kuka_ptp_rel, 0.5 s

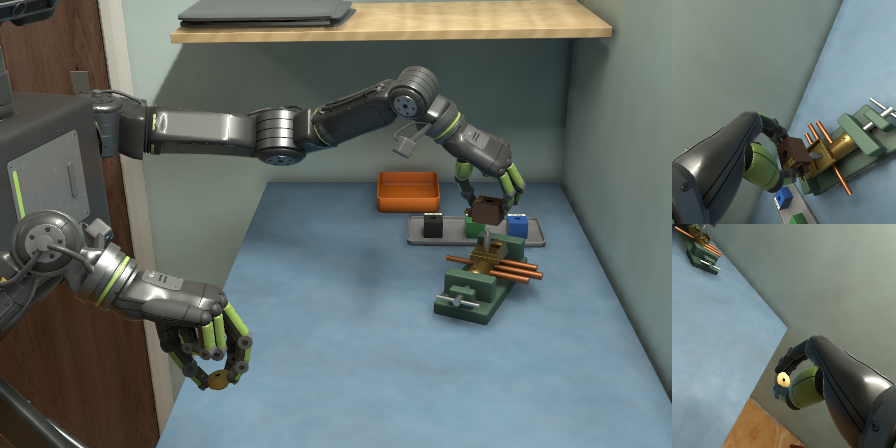R joints 42 60 -19 125 58 -78 19, 484 -269 163, 31 -3 -95, 88 38 27, 16, tips 14 31 124, 23 59 125, 6 63 126, -10 43 56, -22 42 51. L joints 79 27 -48 60 36 -78 1, 705 301 155, 11 34 -93, -98 20 -4, 38, tips 15 -20 124, 24 -73 125, 6 -73 125, -10 -41 57, -21 -41 53. Torso joints 331. Base. Camera 833 -921 653, -28 87 -40, 96 29 -3

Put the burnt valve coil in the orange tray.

R: PTP_REL {A1 -0.01, A2 0.03, A3 0.03, A4 0.09, A5 0.01, A6 -0.03, A7 0.05}
R: GRIP(0.3)
L: PTP_REL {A1 -3.78, A2 6.08, A3 1.68, A4 9.39, A5 1.61, A6 -2.38, A7 0.96}
L: GRIP(23.7)
L: SET_ring({ring_x -0.3, ring_y -1.2, ring_z -0.9})
